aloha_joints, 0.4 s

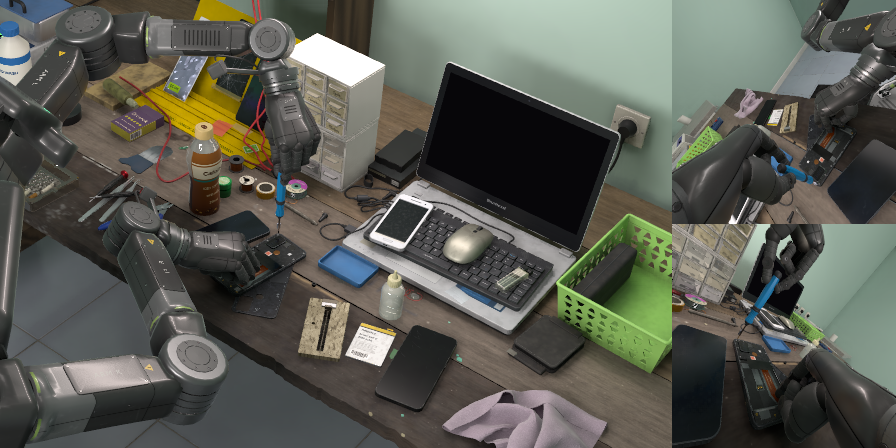R joints 83 -20 -91 88 8 -104 97, 471 231 16, 42 7 -91, 91 -2 42, 0, tips 21 44 80, 17 48 125, 6 44 74, -10 40 66, -22 38 60. L joints -51 117 72 79 132 -77 -61, 544 341 144, 0 0 -100, -26 97 0, 2, tips 16 -34 124, 16 -58 125, 7 -45 62, -10 -43 56, -22 -42 51. Torso joints 131. Camera 329 -1141 1264, 16 76 -63, 99 -15 7
[-0.882, 2.051, 1.254, 1.387, 2.307, -1.351, -1.067, 0.02, 0.016, -0.034, 0.124, 0.016, -0.058, 0.125, 0.007, -0.045, 0.062, -0.010, -0.043, 0.056, -0.022, -0.042, 0.051, 1.453, -0.346, -1.590, 1.527, 0.134, -1.823, 1.689, 0.00, 0.021, 0.044, 0.080, 0.017, 0.048, 0.125, 0.006, 0.044, 0.074, -0.010, 0.040, 0.066, -0.022, 0.038, 0.060, 0.131]

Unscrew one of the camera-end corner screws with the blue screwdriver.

[-0.885, 2.048, 1.252, 1.393, 2.306, -1.345, -1.067, 0.00, 0.020, -0.061, 0.113, 0.021, -0.031, 0.112, 0.006, -0.045, 0.063, -0.011, -0.044, 0.055, -0.022, -0.042, 0.051, 1.452, -0.346, -1.591, 1.526, 0.134, -1.822, 1.689, 0.00, 0.021, 0.044, 0.080, 0.016, 0.048, 0.125, 0.006, 0.044, 0.074, -0.010, 0.040, 0.066, -0.022, 0.038, 0.061, 0.131]
